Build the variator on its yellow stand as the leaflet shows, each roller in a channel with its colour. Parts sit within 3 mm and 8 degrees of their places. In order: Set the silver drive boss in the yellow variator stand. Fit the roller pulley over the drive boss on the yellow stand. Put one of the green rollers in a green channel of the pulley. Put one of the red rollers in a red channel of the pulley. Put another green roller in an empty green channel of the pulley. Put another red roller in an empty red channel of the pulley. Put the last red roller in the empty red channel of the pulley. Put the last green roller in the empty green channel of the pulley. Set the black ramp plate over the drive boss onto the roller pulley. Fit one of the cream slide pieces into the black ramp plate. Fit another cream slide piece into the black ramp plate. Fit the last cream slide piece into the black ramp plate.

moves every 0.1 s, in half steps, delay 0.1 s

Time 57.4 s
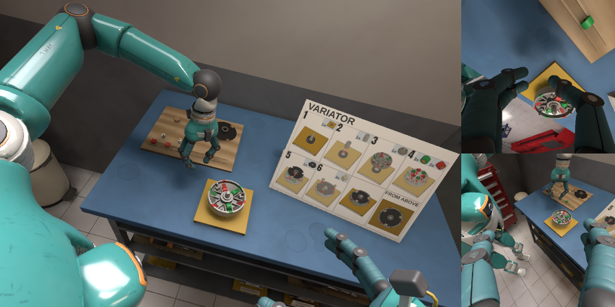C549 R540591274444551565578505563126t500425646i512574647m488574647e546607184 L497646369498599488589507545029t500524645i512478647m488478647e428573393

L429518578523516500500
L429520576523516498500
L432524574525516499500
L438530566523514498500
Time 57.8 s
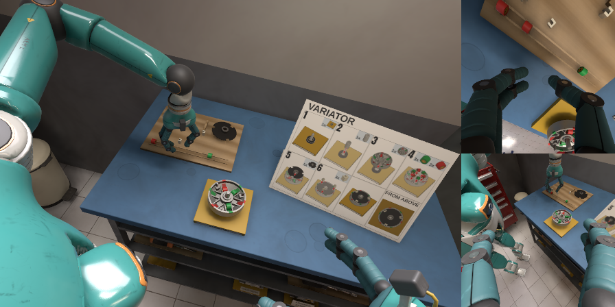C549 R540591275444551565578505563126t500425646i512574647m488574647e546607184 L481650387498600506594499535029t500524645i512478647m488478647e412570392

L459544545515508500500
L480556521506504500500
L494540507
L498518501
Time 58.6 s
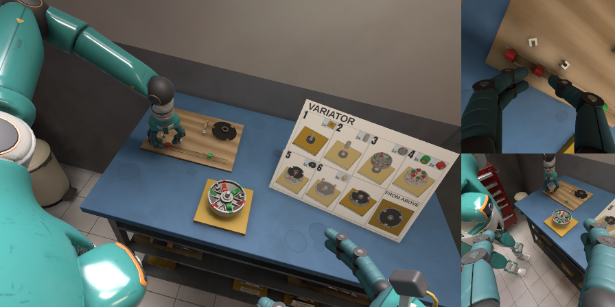C549 R540591274444551565578505563126t500425646i512574647m488574647e546607184 L471661397500598518596495527029t500524645i512478647m488478647e406570391

L500522500t500495500m500506500
L500520500t500495500i500505500
L500508500t500495500i500506500m500506500
L500502500t500495500i500506500m500506500
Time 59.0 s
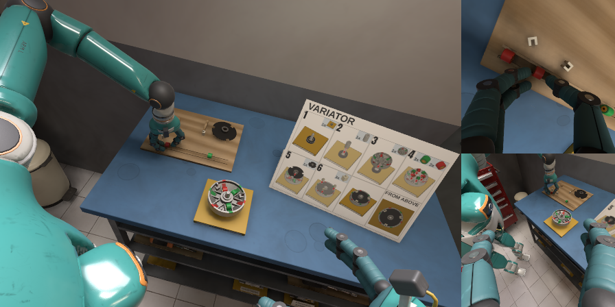C549 R540591275444551565578505563126t500425646i512574647m488574647e546607184 L471665398499598518596496527019t500519645i512482647m488483647e407572391

Lt500495500i500506500m500506500
Lt500495500i500506500m500506500
Lt500495500i500506500m500506500
Lt500501500i500501500m500506500
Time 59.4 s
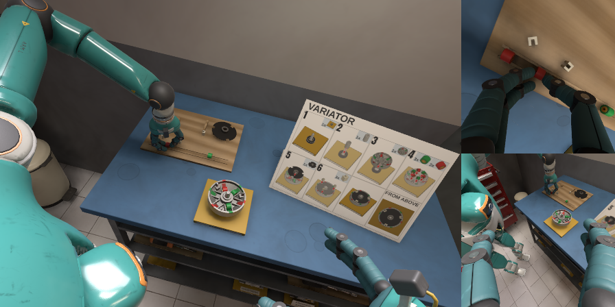C549 R540591275444551565578505563126t500425646i512574647m488574647e546607184 L471665398499598518596495527008t500514646i512488647m488490647e407572391

Lt500498499i500503499m500502499
Lt500495497i500506497m500503498
Lt500490496i500508496m500504497
hold
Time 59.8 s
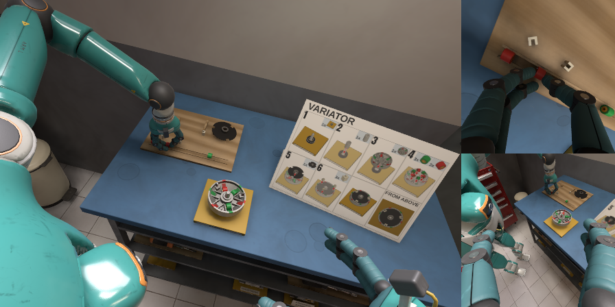C549 R540591275444551565578505563126t500425646i512574647m488574647e546607184 L471665398499598518596495527005t500513645i512488647m488494646e407572391

Li500508497
Li500509496
Lt500494498
Li500510496
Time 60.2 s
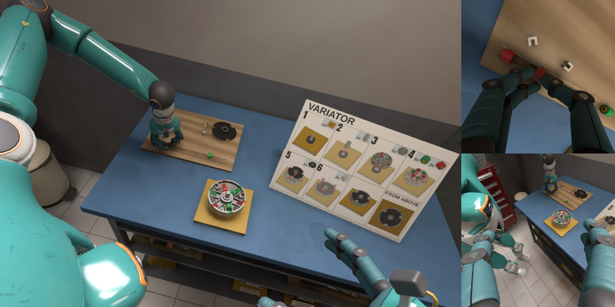C549 R540591275444551565578505563126t500425646i512574647m488574647e546607184 L471665398500598518596495527002t500511645i512487647m488497644e407572391

hold
hold
L500498500
L501490498498502499500
L505466495
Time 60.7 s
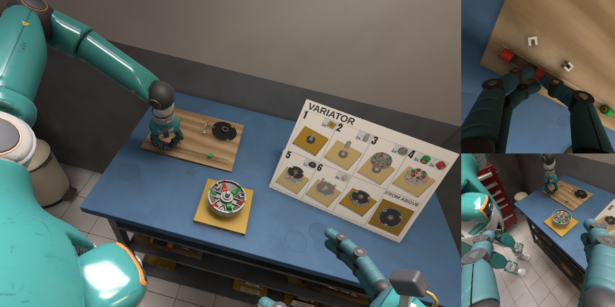C549 R540591275444551565578505563126t500425646i512574647m488574647e546607184 L471665398499598518596496527002t500511645i512488647m488497644e407572391

L512444487496504501500
L528444466489514503500
L544454446481522503500
L553464436476524504500e542498507
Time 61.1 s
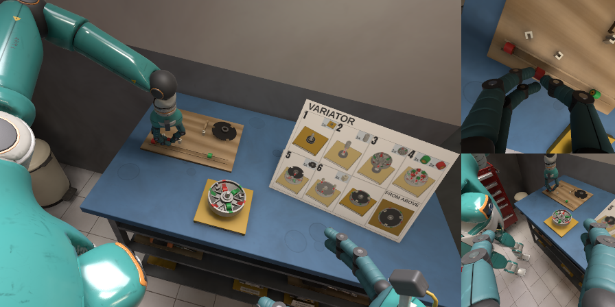C549 R540591274444551565578505563126t500425646i512574647m488574647e546607184 L474655394500599513597497522002t500511645i512488647m488497644e406569391

L555468434476524504500
L556472432477526502500
L557476431477526502500
L557480431476524504500
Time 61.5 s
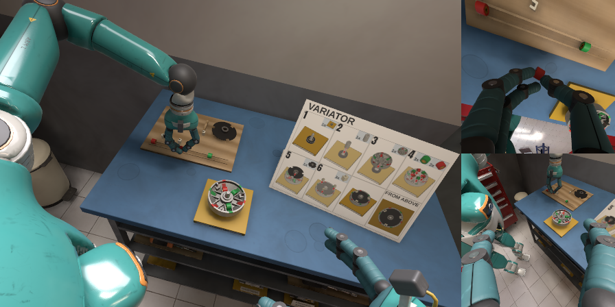C549 R540591275444551565578505563126t500425646i512574647m488574647e546607184 L487648379499600495600501504002t500511645i512488647m488497644e417570392

L558482431476524504500
L556488432477524502500
L557492431477524502500
L559494429476524504500
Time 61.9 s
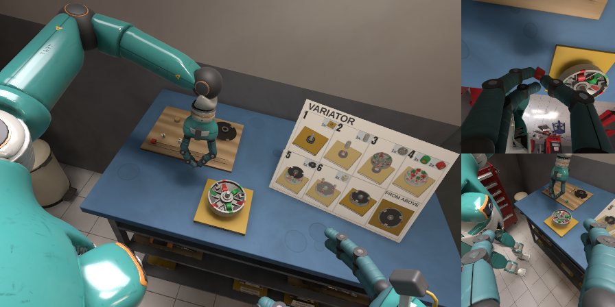C549 R540591275444551565578505563126t500425646i512574647m488574647e546607184 L500644363495597478599502485002t500511645i512488647m488497644e432574392

L558498431477524502500
L556506432475524501500e577526478
L547516442479522502500
L532534461487514501500
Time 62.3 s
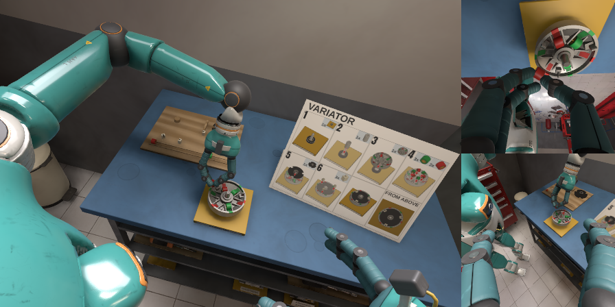C549 R540591275444551565578505563126t500425646i512574647m488574647e546607184 L512644347487592463594500467002t500511645i512488647m488497644e449580389

L514554481
L504540495
L499516502
hold
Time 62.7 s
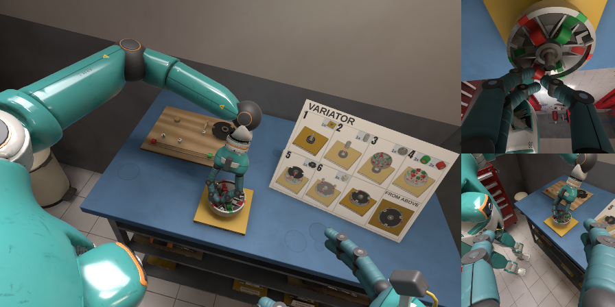C549 R540591275444551565578505563126t500425646i512574647m488574647e545607184 L516652342484590459592498461002t500511645i512488647m488497644e456586386

L500500500
hold
hold
L500502500
L499506498
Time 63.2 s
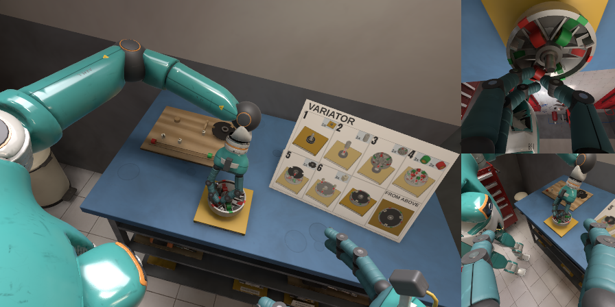C549 R540591275444551565578505563126t500425646i512574647m488574647e545607184 L517653342484590459592498461002t500511645i512488647m488497644e456586386

L499508498
L498508499
L497506503
L497504503503500505500
